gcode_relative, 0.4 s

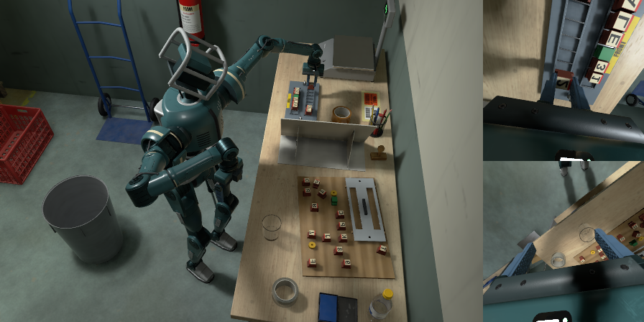R 360 -210 346, 0 0 -100, 0 100 0, 110. L 220 761 92, 0 0 -100, -92 -40 0, 25. Base. Camera 919 -926 1560, -37 53 -76, 83 55 -3

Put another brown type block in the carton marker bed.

T2 G91 G1 X0.6 Y0.1 Z-1.7 A-0.1 B0.0 C0.5 S0.0
